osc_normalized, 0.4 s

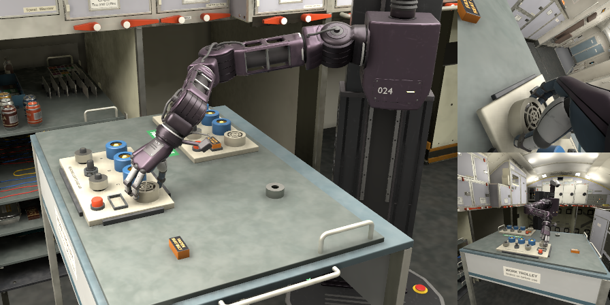R 475 -565 851, -13 -21 -97, 79 -61 2, 55, tips 12 4 104, 20 72 105, 5 73 105, -9 36 47, -18 35 43. Base. Camera 1550 -218 1438, -90 -14 -41, -15 99 0

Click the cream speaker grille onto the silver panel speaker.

[-0.017, -0.008, 0.093, 0.278, -0.179, 0.001, -0.70, -0.001, -0.031, 0.000, 0.001, 0.046, 0.000, 0.000, 0.040, 0.000, 0.001, -0.009, 0.032, -0.001, -0.005, 0.023, 0.000, 0.000, 0.000]
